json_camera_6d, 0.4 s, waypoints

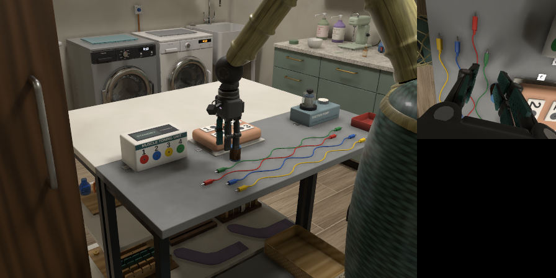R 61 7 1285, 0 92 40, -46 -36 82, 40. Base. Camera 1478, 0 -92 -40
{"arm": {"position": [0.061, 0.007, 1.285], "rotation": [-0.890, 0.184, -0.418, -0.456, -0.355, 0.816], "gripper": 0.040}, "base": [0.000, 0.000, 0.000]}

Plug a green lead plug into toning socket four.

{"arm": {"position": [0.053, 0.050, 1.296], "rotation": [-0.806, 0.235, -0.543, -0.592, -0.322, 0.739], "gripper": 0.040}, "base": [0.000, 0.000, -0.001]}
